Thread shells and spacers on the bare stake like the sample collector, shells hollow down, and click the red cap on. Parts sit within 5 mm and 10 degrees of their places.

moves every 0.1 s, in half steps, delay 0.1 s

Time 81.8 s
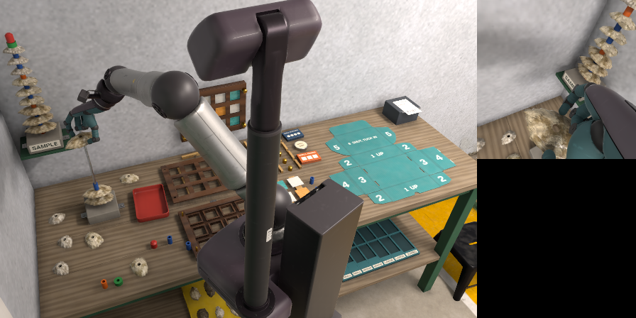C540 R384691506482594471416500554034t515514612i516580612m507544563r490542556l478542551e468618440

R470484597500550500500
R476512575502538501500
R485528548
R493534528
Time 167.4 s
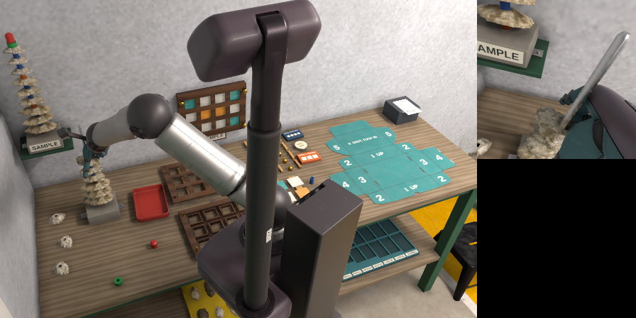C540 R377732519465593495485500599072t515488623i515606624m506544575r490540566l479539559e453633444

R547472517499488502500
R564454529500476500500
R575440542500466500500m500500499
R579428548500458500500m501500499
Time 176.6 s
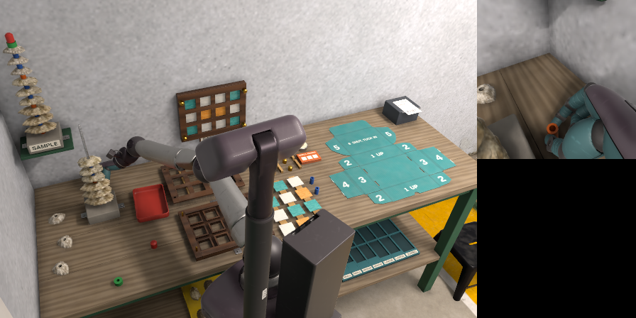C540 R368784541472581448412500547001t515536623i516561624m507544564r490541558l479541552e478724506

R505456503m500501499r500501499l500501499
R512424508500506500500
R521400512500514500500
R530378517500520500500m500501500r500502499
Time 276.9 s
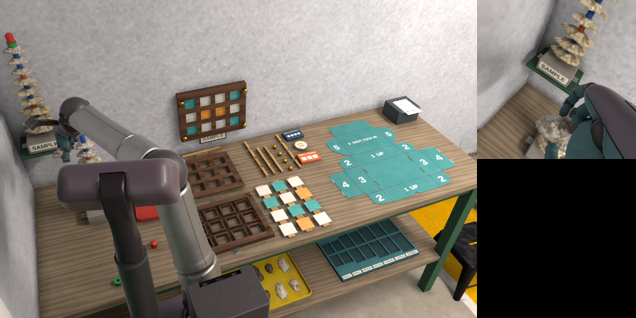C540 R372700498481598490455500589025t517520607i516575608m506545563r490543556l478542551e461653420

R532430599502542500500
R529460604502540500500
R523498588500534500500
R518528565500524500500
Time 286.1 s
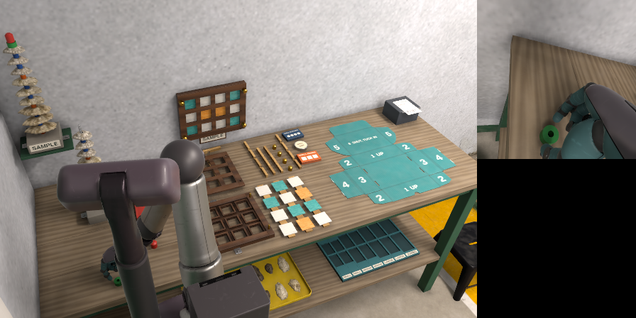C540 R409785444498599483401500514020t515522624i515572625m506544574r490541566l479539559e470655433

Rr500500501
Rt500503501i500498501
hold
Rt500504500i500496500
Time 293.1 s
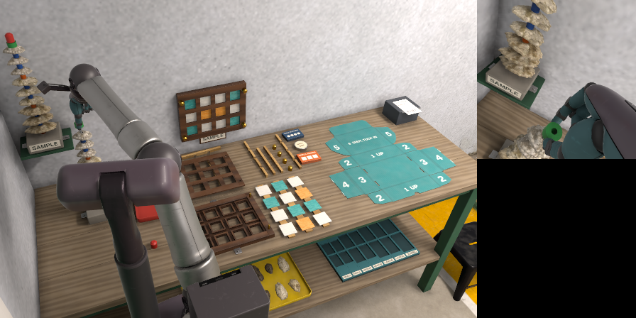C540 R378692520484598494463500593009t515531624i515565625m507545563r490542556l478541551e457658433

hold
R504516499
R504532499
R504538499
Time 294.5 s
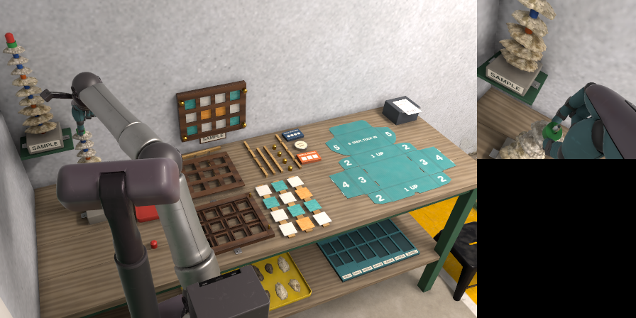C540 R378698520484598494463500593011t515530624i515566626m507545563r490542556l478541551e458658432

Rt500489500i500510500m500499503r500499502l500499501
Rt500478500i500520500m500499506r500497503l501498505
Rt500471500i500529499m500500507r500499506l500499504
Rt500470499i500526499m500500506r500499504l500499503
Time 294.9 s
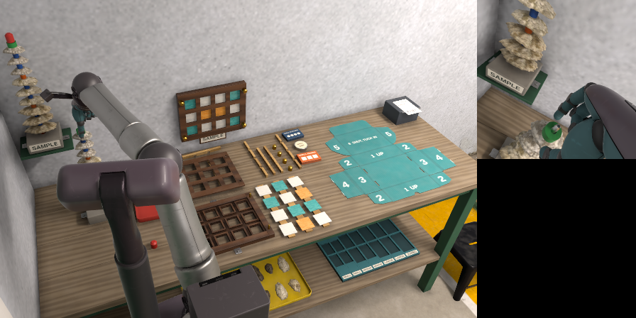C540 R378698520484598493463500593041t515509625i515587626m507544568r490540559l478540554e458658432

Rt500479498m500500505r500500503l500500502
Ri500507499m500500504r500500502
R504498499t500496499i500504499r500500502l501500502
R518494502500498500500r500500502
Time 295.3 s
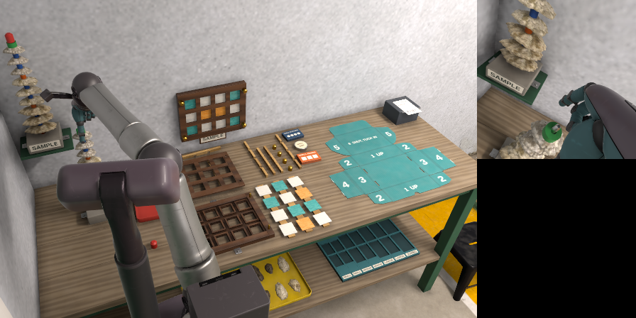C540 R378698520484598493463500593070t515489623i515604624m507544574r490540563l478539557e458658432

R537492509r500500502l501500502
R569500513500492500500r500500502
R593518512500488500500t500503501i500497501r500500502l500500502
R607546499500484500500t500511502i500489502
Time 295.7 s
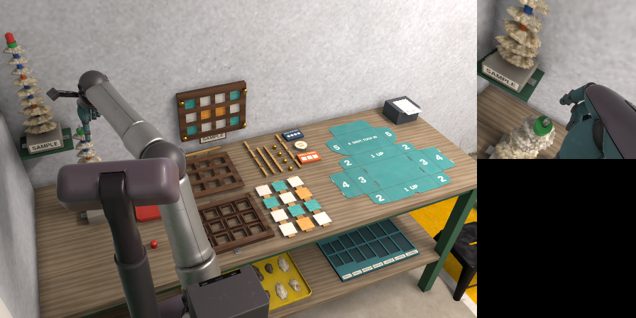C540 R386698521484599493460500592071t515488623i515605624m507544574r490540565l479539559e462656431

R607572483500482500500t500511501
R599594466500480500500t500513500i500487500
R590606455500478500500t500510500i500489500
R581610446500478500500t500511500i500490500
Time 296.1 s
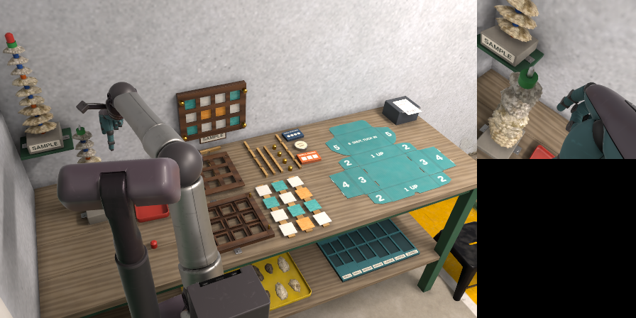C540 R401710518485599491451500587048t515503624i515589625m507544574r490540566l478539560e472652425

R574612439500480500500t500513500i500488500
R569612434500480500500t500511500i500489500
R565614430500480500500t500510500i500489500
R564612425500480500500t500507500i500494500
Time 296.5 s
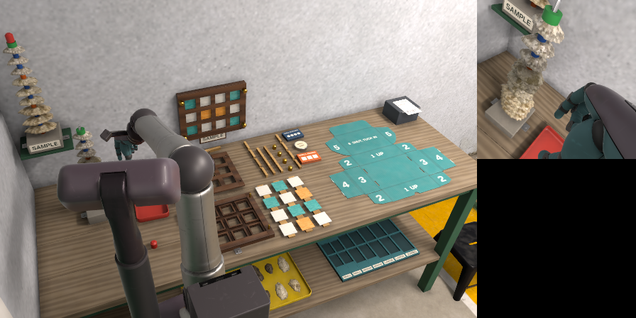C540 R412728508486598490441500581028t515517625i515575626m507544574r490540566l478539560e477650419

R562612423500480500500t500502500
R558612421500480500500t500503500i500499500
R556612420500478500500t500502499i500495499
R554612420500478500500t500502500i500499500
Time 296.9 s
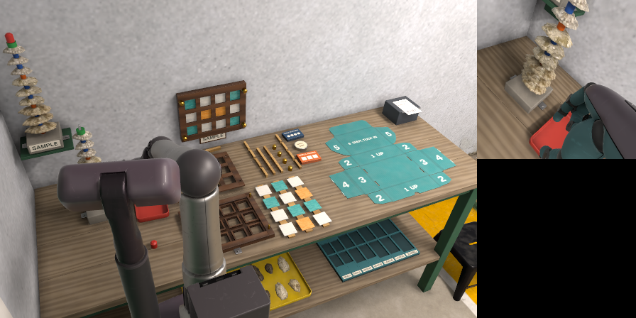C540 R421745497487598488433500574022t515521625i515572625m507544574r490540566l478539560e481650416

R552614422500478500500
R549614428500480500500
R545614433500480498500
R535604446500482498500
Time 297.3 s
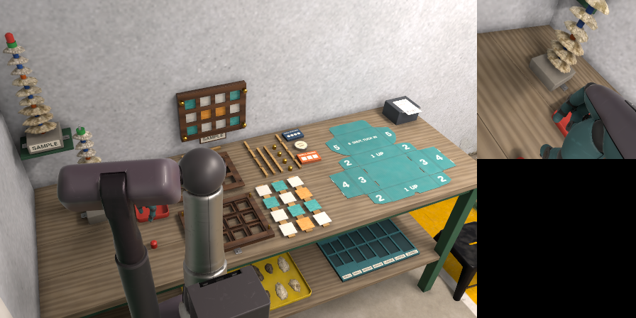C540 R428763485488598487425500567021t515522625i515572626m507544574r490540566l478539560e483650420

R525590459500486498500
R515570476
R510552485
R505534493
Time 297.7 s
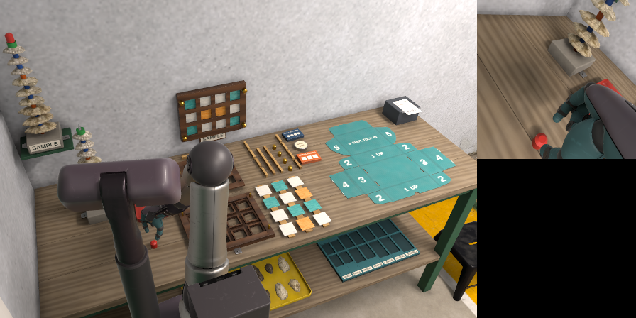C540 R431775480490599486422500562021t515522625i515572626m507544574r490540566l478539560e487653429

hold
hold
hold
hold
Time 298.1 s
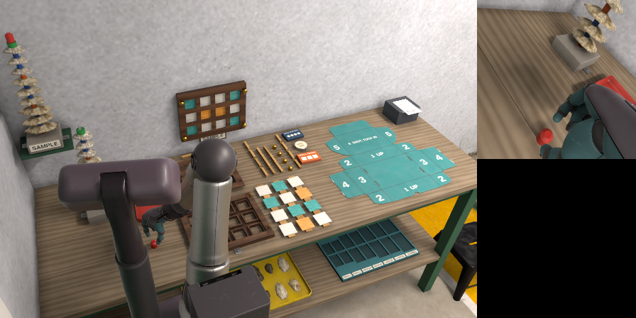C540 R431778480490599486421501562021t515522625i515572626m507544574r490540566l478539560e488654432

hold
hold
hold
R500498500
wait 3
R498520498
R498538498t500502500i500498500
R498546498t500501500i500499500
R500540498
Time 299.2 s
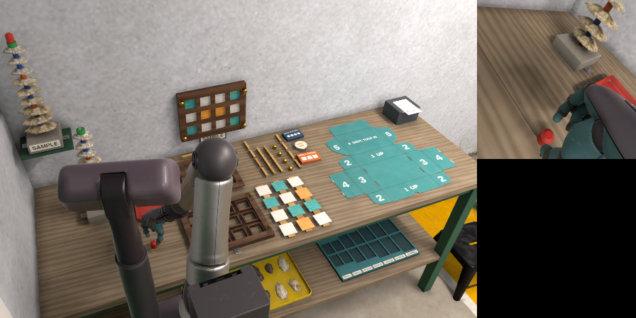C540 R431781480490599486421501562020t515523625i515571626m507544574r490540566l478539560e490657437

R500524498
hold
R502504498
Rt500506500i500494500
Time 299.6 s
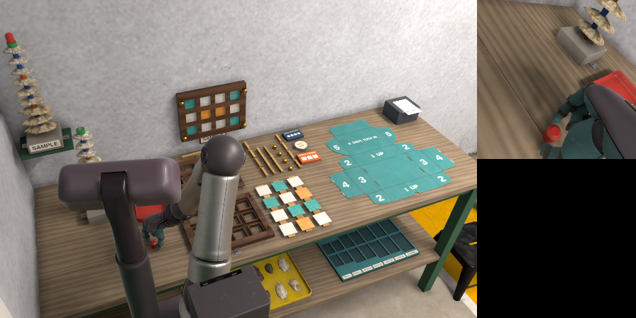C540 R431785480490599486421501562019t515523625i515571626m507544574r490540566l478539560e493659441

hold
Rt500506500i500494500
Rt500505500i501494500
Rt500505500i501494500
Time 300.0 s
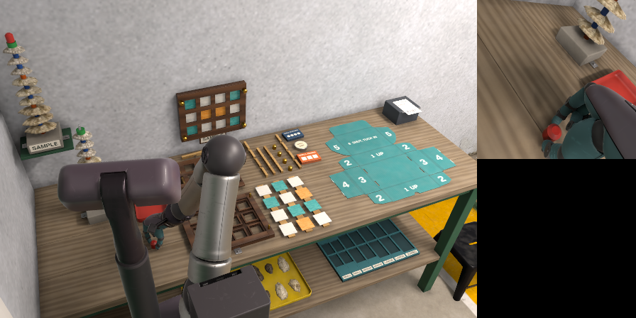C540 R431785480490599486421501562011t515529625i515565626m507544574r490540566l478539560e493659441

Rt500501499i500497499
Rt500511496i501488496m500500499r500500499l500500499
Rt502522492i503479491m500500497r500500497l501500497
Rt503529488i505473488
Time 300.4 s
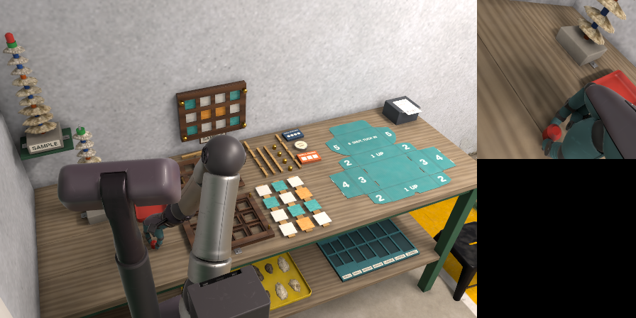C540 R431785480490599486421501562008t515530624i515562625m507544573r490540566l478539559e493659441

Rt503528489m500500497r500500497
Rm500500497r500500497l501500498
Rm500500497l501500498
Rm500500497r500500497l500500498
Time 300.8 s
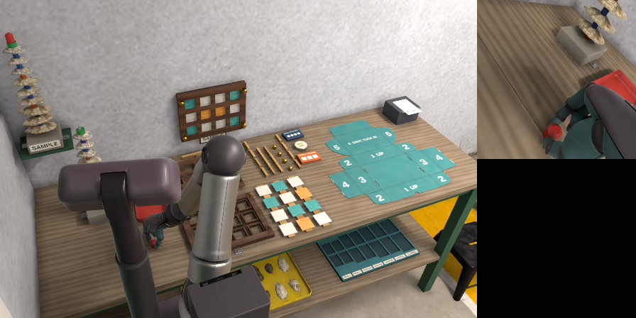C540 R431785480490599486421501562006t516532624i516561625m507544569r490540562l479539556e493659441

Rm500500497r500500497l500500498
hold
R500496498m500500497r500501497l500501498
R500478500
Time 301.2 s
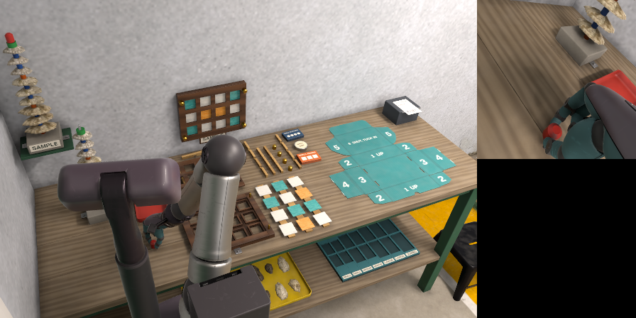C540 R431785480490599486421501562006t516532624i516561625m507544566r490540559l479539553e493659441

R500456504500502502500
R498422514502506502500m500501498r499501499l500501499
R495396522500512500500
R490376533500516500500
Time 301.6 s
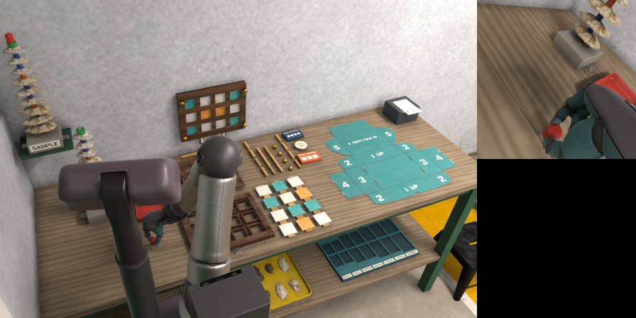C540 R430778481489598487422500563006t516532624i516561625m507545563r490541557l478541552e488654431

R485368542500518500500r500502499l500501499
R477366552500518500500
R473366555500520500500
R467368558498520500500
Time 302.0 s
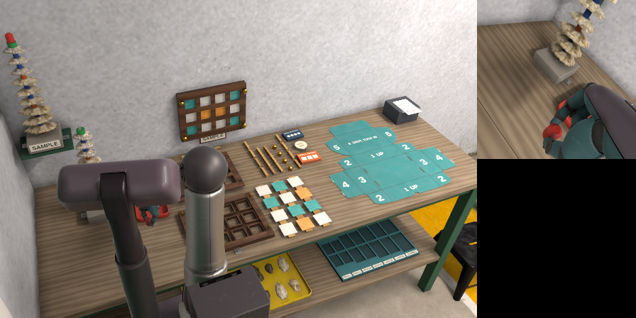C540 R428759488488599488428500569007t516532624i516561625m507545563r490543556l478542551e482650416

R463370558498520500500
R456372559500520500500
R450374558500520500500
R442374557500520500500
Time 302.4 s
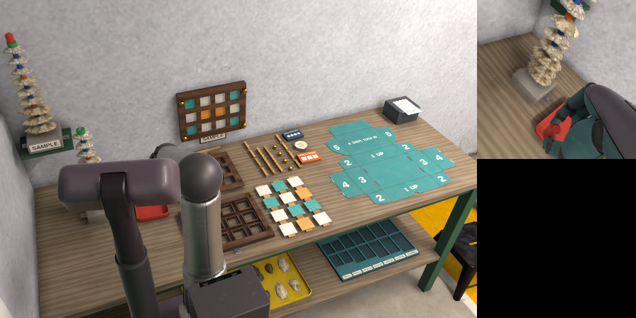C540 R422739497487599489435500576007t516532624i516561625m507545563r490543556l478542551e481649412

R439376555500520500500
R433378552500520502500
R429382550500520502500t504527490
R424384547500520502500
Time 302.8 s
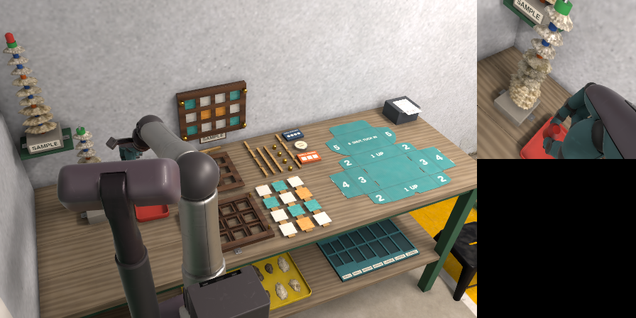C540 R412720506486599490444500583007t516532624i516561625m507545563r490543556l478542551e478650415

R420386544500520500500
R414388542502520500500
R408392539502518500500
R405398534502518500500
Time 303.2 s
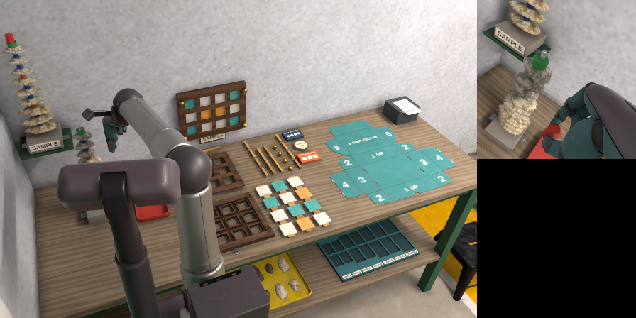C540 R399703513485599491452501588007t517532624i516561625m507545563r490543556l478542551e472652423

R405408531500518500500
R414426524500516500500
R427446517500512502500
R446474509
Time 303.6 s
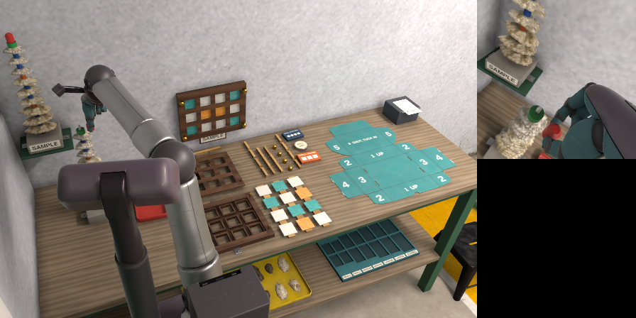C540 R385690518485599493460501592007t517532624i516561625m507545563r490543556l478542551e462657432

R463494505
hold
hold
hold
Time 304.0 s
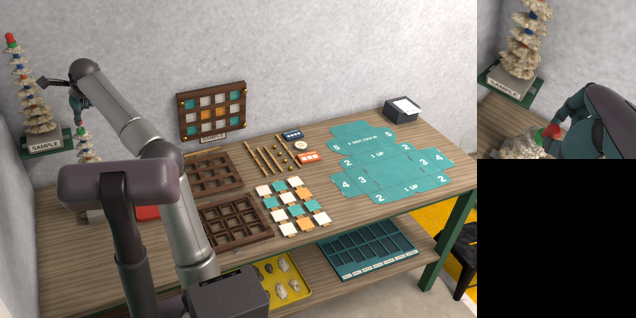C540 R378688520484598493462501593007t517532624i516561625m507545563r490543556l478542551e458659435

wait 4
R504498499
hold
hold
R504500499
R504504500
R506508501
R506510501
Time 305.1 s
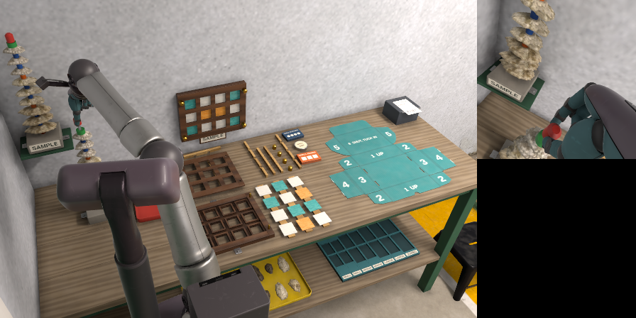C540 R378689520484598493462500593007t517532624i516561625m507545563r490543556l478542551e458659435

R504510499
R504510499
R502510498
R502514498
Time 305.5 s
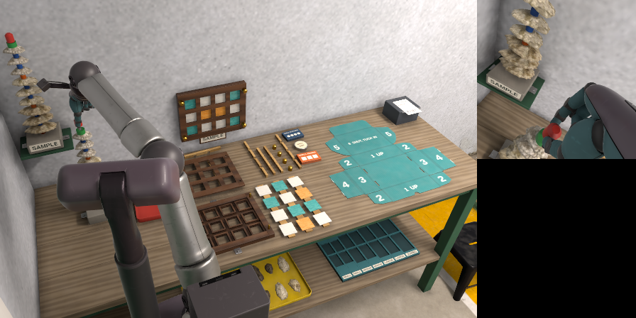C540 R379690520484598493462500593007t517532624i516561625m507545563r490543556l478542551e459659434

R502516498
R502498500500500500500
R502498500
hold
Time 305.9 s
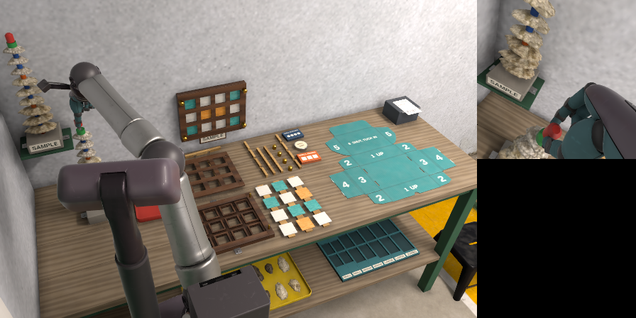C540 R379690520483598494462499593007t517532624i516561625m507545563r490543556l478542551e459659434

hold
hold
hold
R504490497500500498500
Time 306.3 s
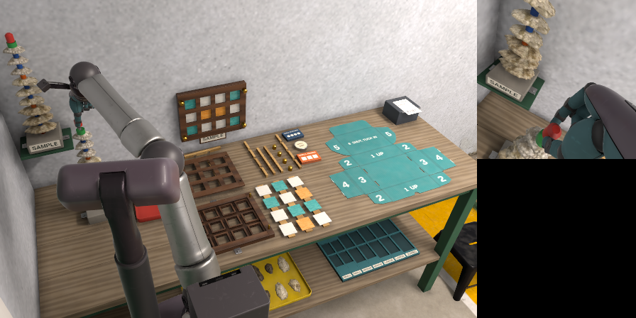C540 R378690520484598494462500593006t517532624i516561625m507545563r490543556l478542551e459659434

R504486497
R504484497
hold
Rt501526489
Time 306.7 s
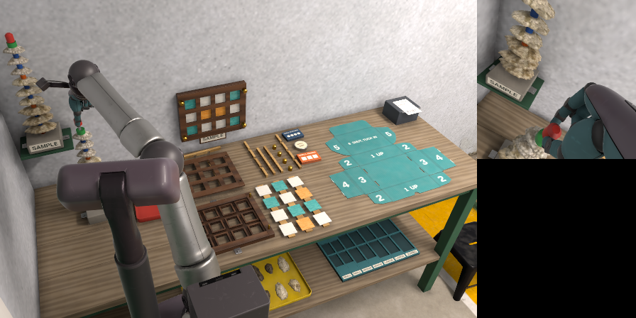C540 R379688520484599494462500593006t517532624i516561625m507545563r490543556l478542551e458659435

hold
hold
R502500498
R502502500
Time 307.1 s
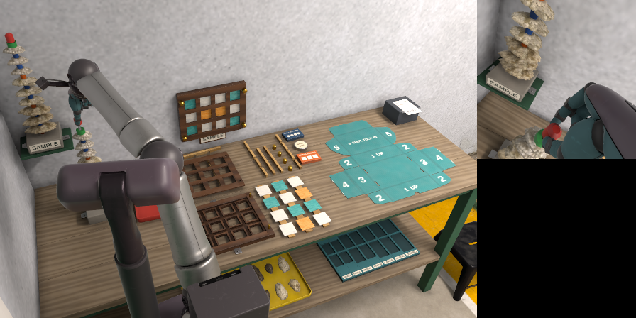C540 R379688520485599494462500593006t517532624i516561625m507545563r490543556l478542551e458659435

R500506500
R502508500
R502510498
R502510498
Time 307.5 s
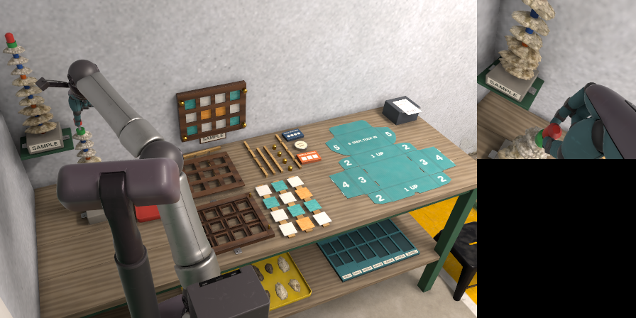C540 R378689520485599494462500593006t517532624i516561625m507545563r490543556l478542551e458659435

R504510499
R504512499
R504514499498502500500
hold
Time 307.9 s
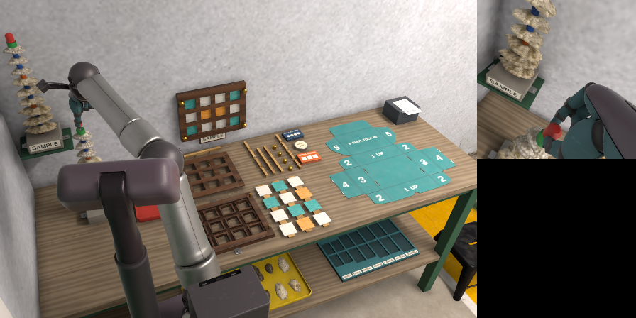C540 R378690520484599494462499593006t517532624i516561625m507545563r490543556l478542551e459659434

R502498498500500500500
hold
hold
hold
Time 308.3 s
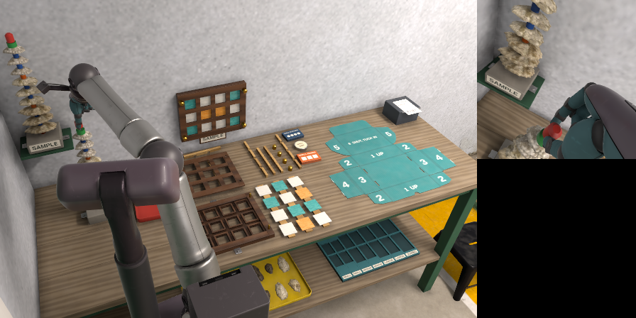C540 R378691520484599494463500593006t516532624i516562625m507545563r490543556l478542551e458659434

hold
hold
Rt502524491i504474489
R504498497498500500500t501512497i502487496
